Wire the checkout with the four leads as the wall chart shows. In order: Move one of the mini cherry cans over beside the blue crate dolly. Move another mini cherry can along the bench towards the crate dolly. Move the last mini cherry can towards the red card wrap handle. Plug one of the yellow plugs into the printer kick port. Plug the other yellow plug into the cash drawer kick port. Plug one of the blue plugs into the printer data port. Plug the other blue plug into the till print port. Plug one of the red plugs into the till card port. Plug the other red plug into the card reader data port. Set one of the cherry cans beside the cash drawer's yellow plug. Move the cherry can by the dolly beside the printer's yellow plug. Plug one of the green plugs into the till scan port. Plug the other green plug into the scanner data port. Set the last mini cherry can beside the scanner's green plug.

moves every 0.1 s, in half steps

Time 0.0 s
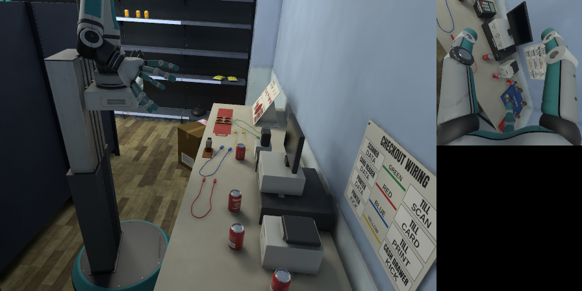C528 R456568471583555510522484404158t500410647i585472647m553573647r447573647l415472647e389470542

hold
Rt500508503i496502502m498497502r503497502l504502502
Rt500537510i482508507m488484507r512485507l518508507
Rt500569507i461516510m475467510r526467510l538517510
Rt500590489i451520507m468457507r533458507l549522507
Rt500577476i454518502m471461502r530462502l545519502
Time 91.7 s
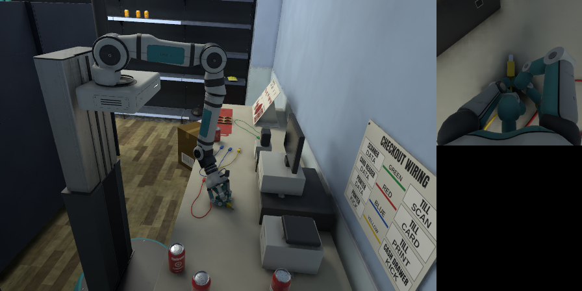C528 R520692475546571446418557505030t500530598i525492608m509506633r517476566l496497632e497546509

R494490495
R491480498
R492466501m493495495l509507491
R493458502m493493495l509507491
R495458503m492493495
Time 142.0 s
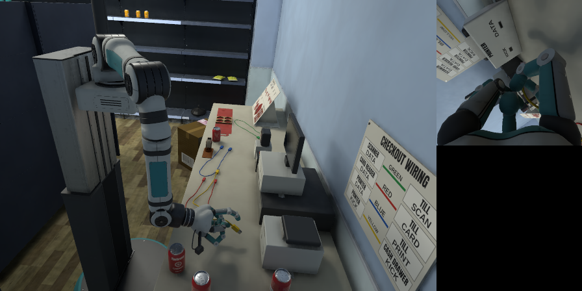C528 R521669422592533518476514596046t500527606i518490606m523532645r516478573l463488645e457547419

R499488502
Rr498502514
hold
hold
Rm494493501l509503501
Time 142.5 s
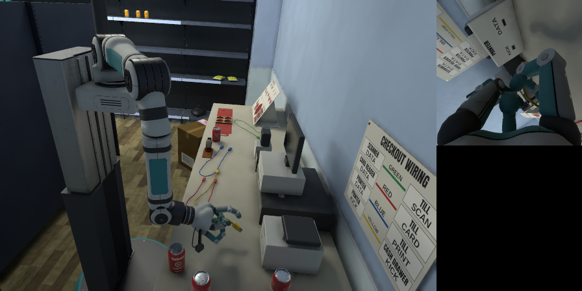C528 R521668422593533518476514596046t500526607i518490606m523531646r516478573l463487646e457546419

Rm495494502l508503502
Rm494493501l508503501
Rm493491499l511504499
hold
Rm496494499
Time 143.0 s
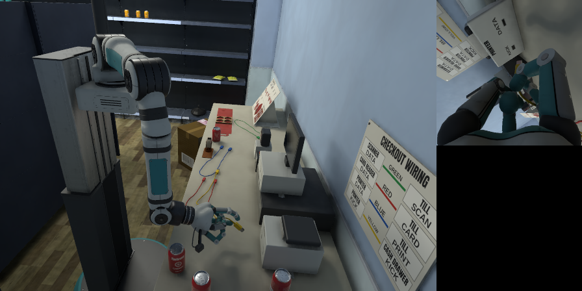C528 R521668422593533518476514596037t500526607i518490606m515521647r516478574l476492647e457546419

hold
Rr498503514
hold
hold
hold
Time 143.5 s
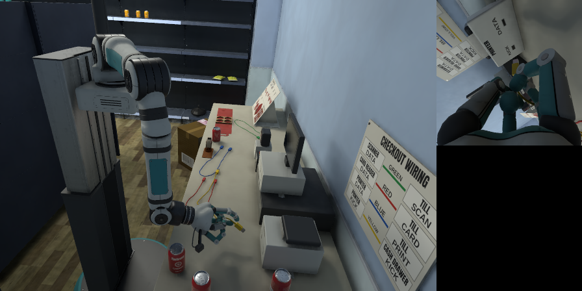C528 R521668422593533518476514596035t500526606i518490606m514518647r516478575l479493646e457546419

Rr498503514
Rm495493500l508503500
hold
Rm495493500l508503500
Rm495493499l508503499
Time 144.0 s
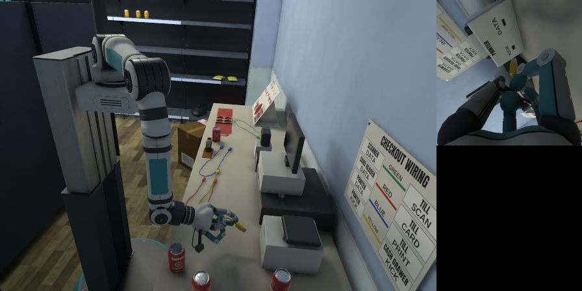C528 R521668422593533518476513596030t500526607i518490606m510513648r516479575l485495647e457546419

Rm495494499l507502499
Rl505501500
hold
hold
Rr498502514
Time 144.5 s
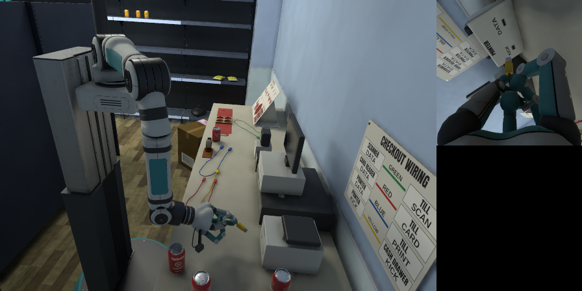C528 R521668422593533518476513596025t500526606i518490606m505507647r516479575l492497647e457546419

hold
hold
Rm493490492l511504492
Rm490486489l516505489
Rm490487489l515505489
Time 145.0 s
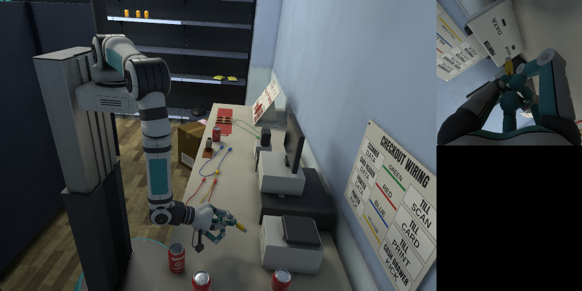C528 R521668422593533518476514596023t500526607i518490606m505504645r516479575l495497645e457546419

Rm489488489l516507488
Rl515509488
Rr497503514
hold
hold
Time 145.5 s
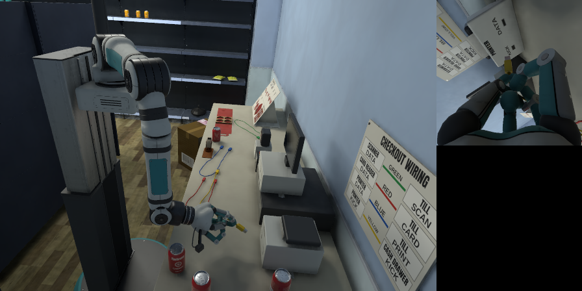C528 R521668422593533518476513596023t500526607i518490606m506502644r516479576l496496644e457546419

hold
hold
hold
hold
hold
Rr497502514
hold
hold
hold
hold
hold
hold
Rr497503514
hold
hold
hold
hold
hold
Rr498502515
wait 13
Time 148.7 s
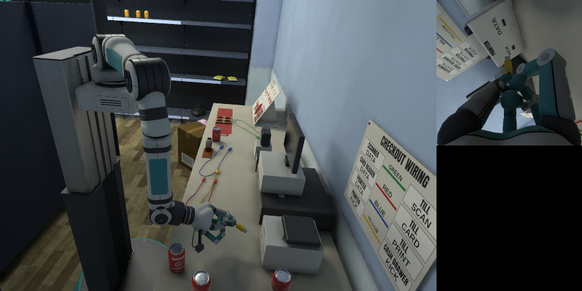C528 R521668422593533518476513596022t500526607i519490606m506502644r516480577l496496644e457546419

Rr497503514
hold
R499498502497498500500
R499500502489496501500
R499500502482494500500
R499500504479492501500
R499498504477490499500
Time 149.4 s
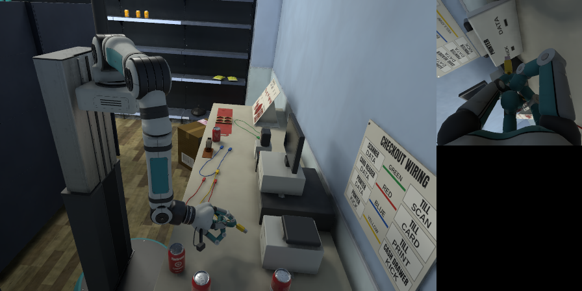C528 R521668422591536519472524593022t500526608i519490606m506502644r516480577l496496644e458545419

R499498502476490501500r497502515
R499500502476490501500
R497500503477490499500
R497500503477490499500
R497500503477490499500
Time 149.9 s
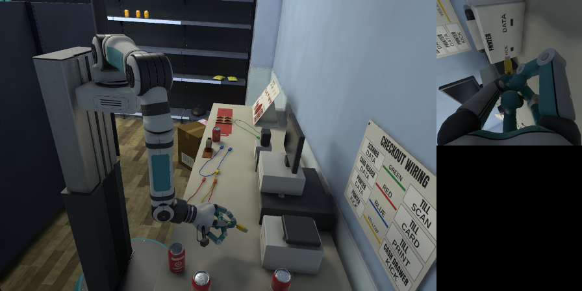C528 R521669422590540519463544582022t500526608i519490606m506502644r516480577l496496644e459543420

R497500503479490501500
R499500502477490502500
R500500503476490501500
R500498503477488499500
R497500503477488499500
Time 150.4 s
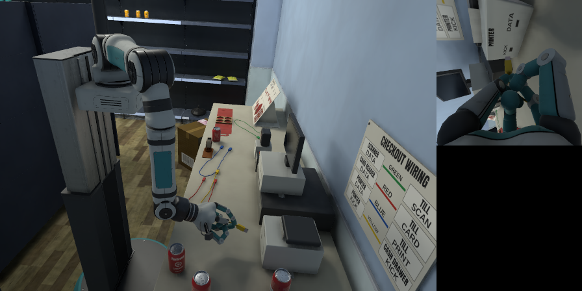C528 R521670422588544519456558569022t500525608i519490606m506502644r516480578l496496644e460541420

R497500503479488501500
R499500504479488501500
R500500503477488499500
R499500502477490499500
R499500502477490499500r497503514
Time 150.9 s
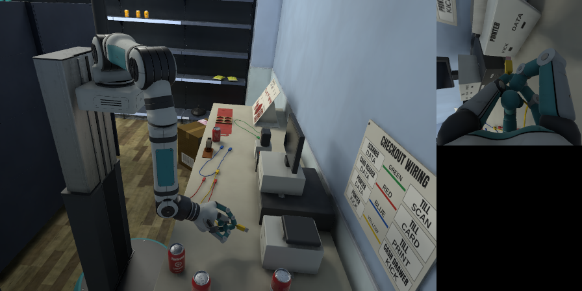C528 R521670423585549518449571548022t500525608i519490606m506502644r516480578l496496644e461539421

R497502503480490499500
R500504503481492498500
R500504503483494496500
R500504503483496496500
R500504503481496498500
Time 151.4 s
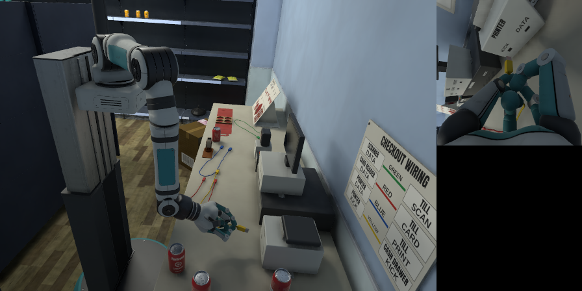C528 R522672423585550516448580531022t500525608i519490606m506502644r515480577l496496644e462540422

R500506503481496498500
R500506503483496496500r497502515
R500506503483496496500
R502504501481496498500
R503504503481496498500
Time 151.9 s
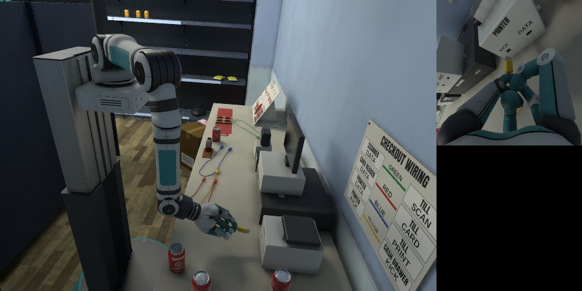C528 R523674423586550511449585514022t500525608i519490606m506502644r515480578l496496644e463541423

R503506503481496498500
R502506504481496498500
R500504503483496499500
R500504503483496499500
R502506501481496498500
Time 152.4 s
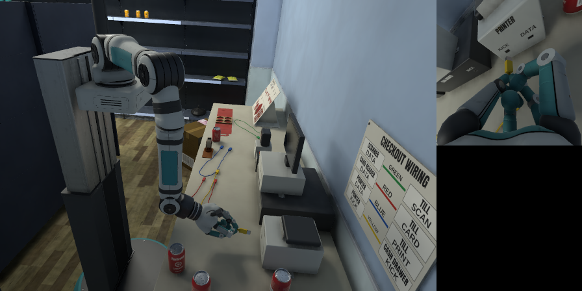C528 R524676423587550506450587498021t500525608i519490606m506502644r515480578l496496644e465543425

R502506501480496499500
R500506503482496500500
R502504504482496500500
R503504503482496500500
R502504501483494499500
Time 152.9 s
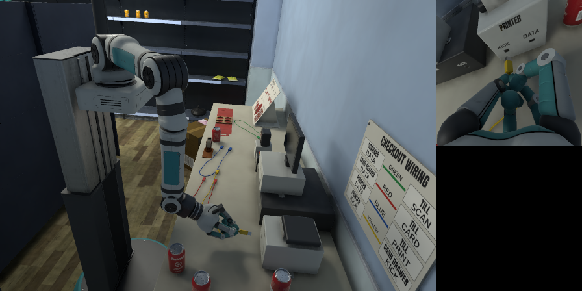C528 R525678423586550500451585481021t500525608i519490606m506502644r515480578l496496644e467545427

R500506503483494499500
R500506503482496500500
R502504501482496500500
R500504503484496500500
R500502503489498501500
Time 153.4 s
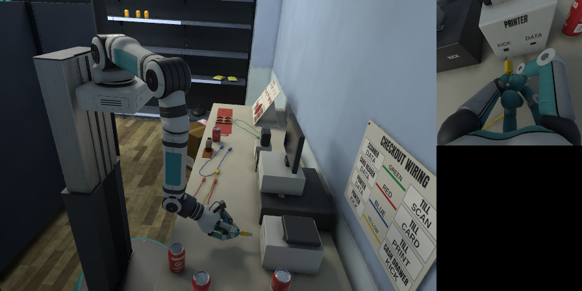C528 R525680423587550496452581465021t500525609i519490606m506502644r516480578l496496644e469547428

R499500502
hold
R497498500498500499500
hold
hold
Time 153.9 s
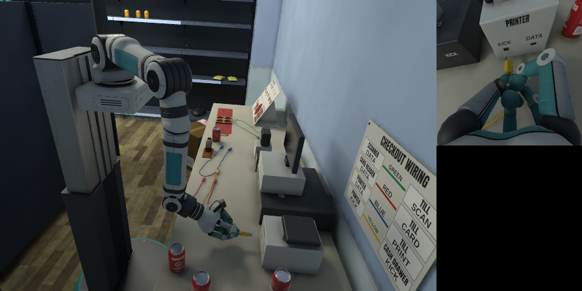C528 R525680423587550495452579463021t500525608i519490606m506502644r515480578l496496644e469547428

R497504500499492502500r497503515
R493508499497486503500
R488510498497482503500
R487512500496480505500
R487512500495480503500
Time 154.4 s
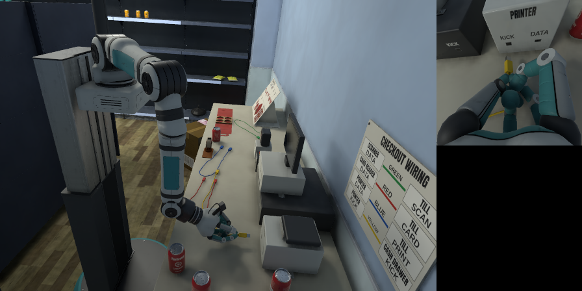C528 R524683423585552505455577455021t500525608i519490606m506502644r516481579l496496644e466548425

R489512501495482503500
R492510501495482503500
R492510501493482505500
R493512499495488506500
R496514499498492506500
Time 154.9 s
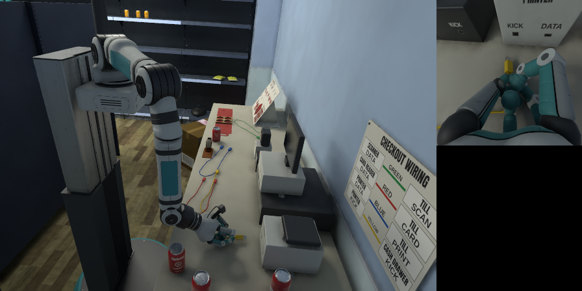C528 R521686423581556515460573444021t500525609i519490606m506502644r515481579l496496644e463550423

R499514502499496507500
R497514503499498507500
R499508502499500504500
Rm488490489
hold
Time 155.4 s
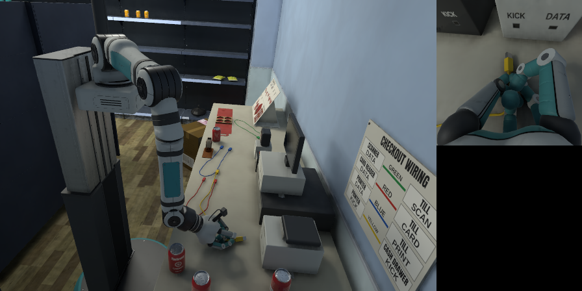C528 R521689423579560516458571443021t500525609i519490606m506501644r515481579l497495644e464551424

hold
hold
Rm501509501l492498501
hold
Rm502509501
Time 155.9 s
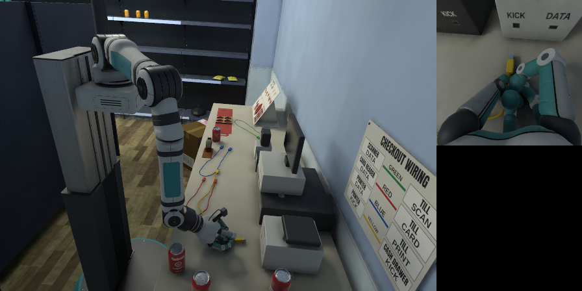C528 R521690423579560516458571443023t500525608i519490606m507506644r515481579l492494644e464551424

Rm504508500l492498500
Rm503509500l492498500
Rm501510500l492498500
Rm500510500l492498500
Rm500511499l490497500
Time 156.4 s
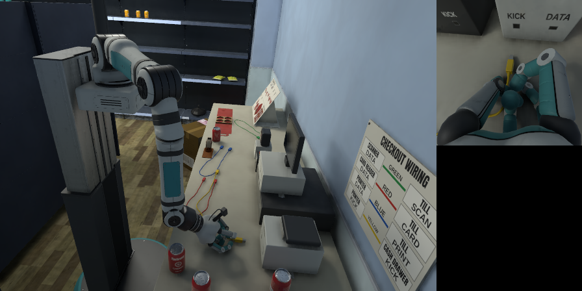C528 R521689423579560516458571443027t500525609i519490606m509512641r515480578l481491644e464551424

Rm500512500l489497501
Rm502515503l488496502
Rm505519507l489496502
Rm506518507
R497500500m501502501r499500502l499500500
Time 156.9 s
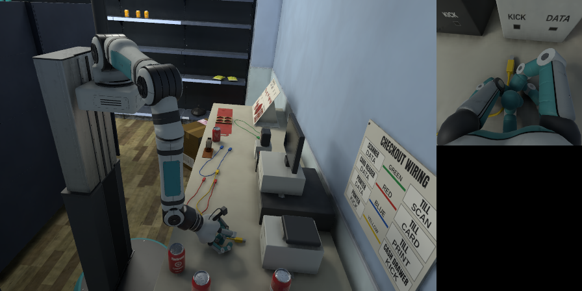C528 R521689424579560516458570443031t500525609i519490606m512517641r515480578l467486646e464551424

R492490501500502503500m501501501l499500500
R486478501499504504500m501502501r499500502l499500500
R489476504495508506500r500500502
R493486505492512509500l498501501
R498494506490512512500m501501501l498501501
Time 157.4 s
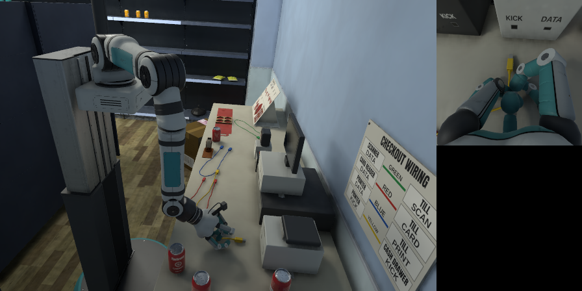C528 R519686424575565508449565443032t500525608i519490606m513518642r515481575l465487646e466544425

R498496506490510512500m501501501r500500502
R496496505491508511500m501501501r500500502l499501500
R499494502492508506500m501501501r500500502l499501500
Rm501501501
Rm501501501
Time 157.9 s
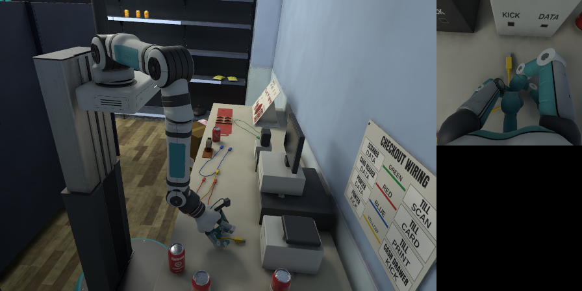C528 R519685424571571499442558443034t500526607i519490606m514520643r515481574l464488647e470539429

Rm501501501
Rm501501501r500500502
Rm501502501r500500502
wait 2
R499498502499500507500m501501501
R499498502501500514500m501501501
R500496503502500517500m501501501r500500502
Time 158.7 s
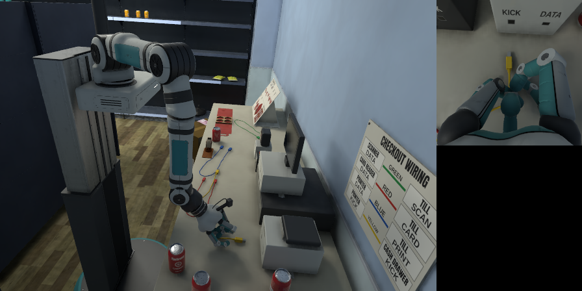C528 R519685424566575499438554443036t500526607i519490606m516522645r515481573l464488647e471537430

R497496503499500517500m501501500
R499496502499500514500
R499496502500500510500
Rm501501500
R499498502500500503500m501501501r500500502
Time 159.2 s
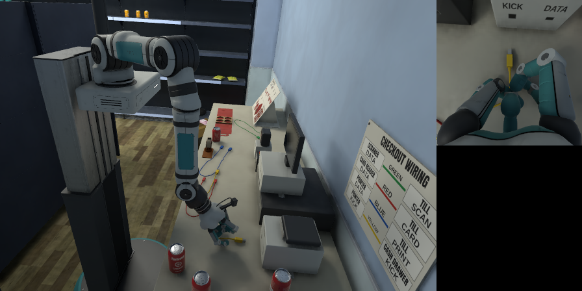C528 R519685424559581499433548443037t500526606i519490606m517523645r515481573l464488647e473533433

Rm501502501
hold
Rm505507501r498501516
hold
Rr498501516
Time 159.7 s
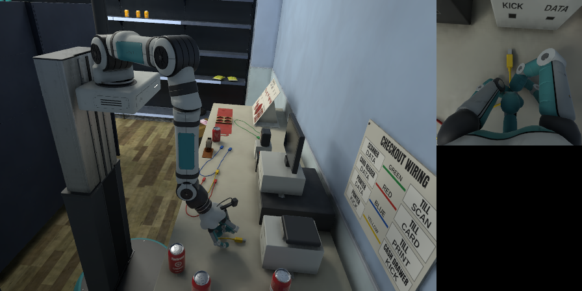C528 R519685424558581499433547443042t500526608i519490606m521530647r516480576l464488647e474533433

Rr498501516
Rm501501500r497502515
Rr497502515
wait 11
Rr499500502
hold
hold
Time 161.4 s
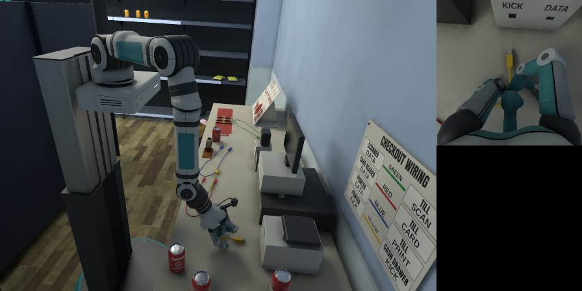C528 R519685424558581499433547443043t500525608i519490606m523531647r516480576l464488647e474533433

Rm500499500r500500502l501500500
Rr500500502
Rm499499500r500500502l502501499
Rm499499499r500500502
hold
Rm499499499l502501499
Rm499499499
Rm499499499r500500502
Rm499499499l502500499
Rm499499499
Rm499499499
Rm499499499l502501499
R500498500m499499499r500500502
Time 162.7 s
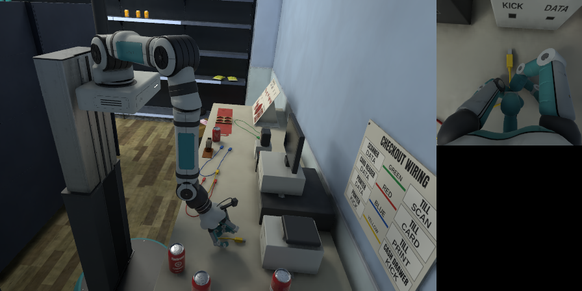C528 R519685424558581499433547443041t500526607i519490606m520528644r516480573l468490644e474533433

R514500499498500499500m499498499
R524504499l502501499
R523508501
R513508500m499499499
R504504501m499499499r500500502l502500499
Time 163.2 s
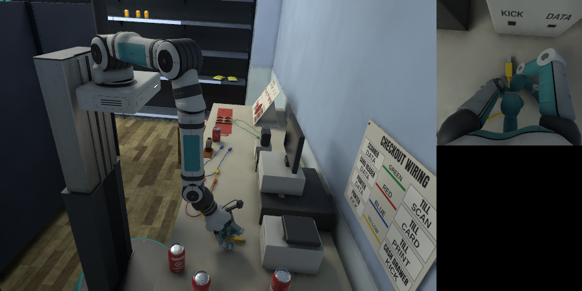C528 R524687424558581499433547442039t500526606i519490606m519526643r516480572l471491643e475535435

Rm499499499
Rm499499499l502500499
Rm499499499l502501499
R499502502m490487493r498501516l516505492
R500516503501500498500m491487493l516505492
R502526501m491488493l514505492
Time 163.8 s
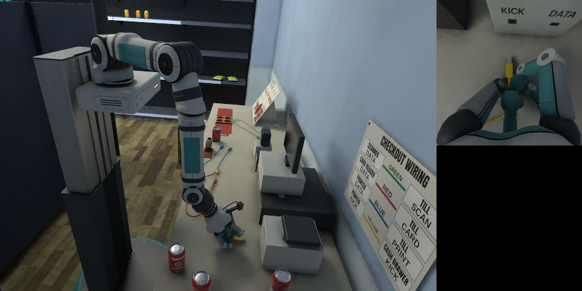C528 R524690424559581499433548443030t500526607i519490606m510514636r516480576l485495636e476537435

R500520500m493490494r497502514l512504493
Rm493490494r497502514l511504494
Rm493491495l511504494
Rm493491494l511504494
R499498502m492491493l511505493
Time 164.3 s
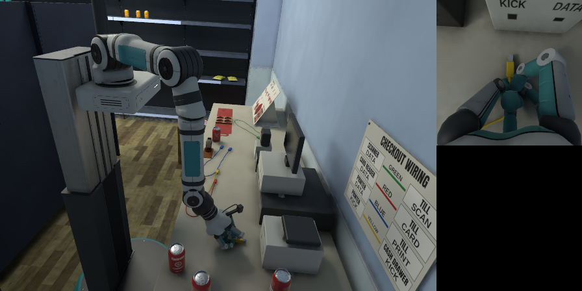C528 R524691424559581499433548443024t500526607i519490606m507506634r516480576l494496633e476540435

Rr497502514l510505492
Rm491492492
Rl509506491
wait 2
R499492502
R499488502
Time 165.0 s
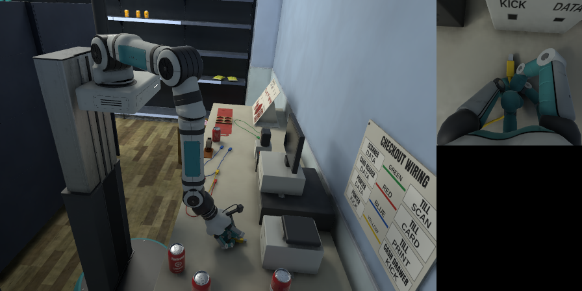C528 R524691424559581499433548443024t500526608i519490606m507506634r516480576l494496633e476540435

R499482502
R499478502
R500478500
R497482500
R497488500
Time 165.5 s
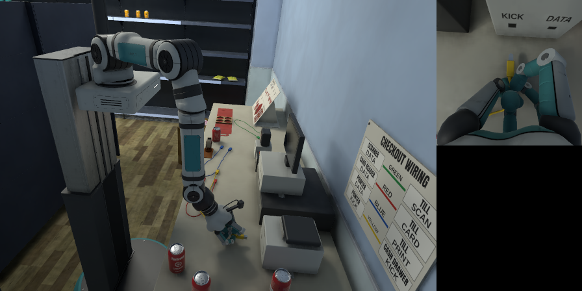C528 R524686424559581499433548443024t500525608i519490606m507506634r516480577l494496633e476535435

hold
R499498502
hold
Rt500500501m500499500r497502514l500501504
Rl508504499
Rt500500499m500500499l507505499
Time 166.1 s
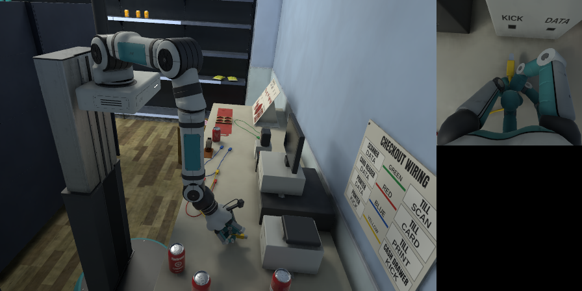C528 R524686424559581499433548443024t500525610i519490606m508506635r516480577l494496635e476535435

Rl507505499
Rl507505499
Rr497503513l505504500
hold
hold
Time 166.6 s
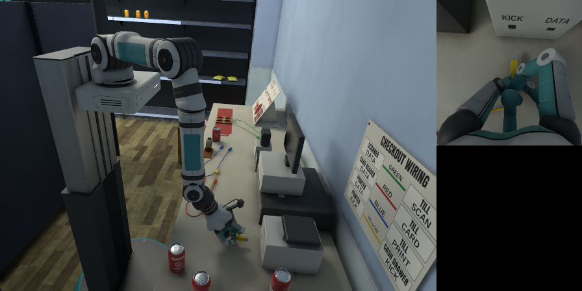C528 R524686424559581499433548443027t500524611i519490606m512510638r516480580l499500638e476535435

hold
hold
Rr499500505l499496500
hold
Rl499496500
Rr499500505l498497500
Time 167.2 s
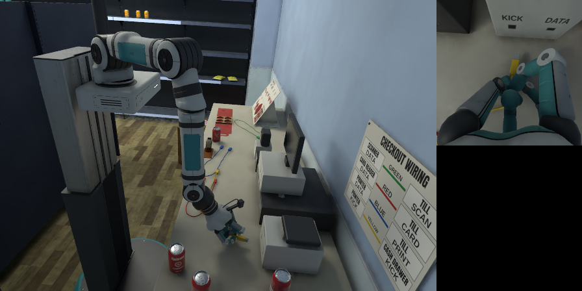C528 R524686424559581499433548443025t500524611i519490606m510508636r516480578l498496638e476535435

Rl498499500
Rr499500505l497501501
Rl497501501
Rr499500505l498501501
hold
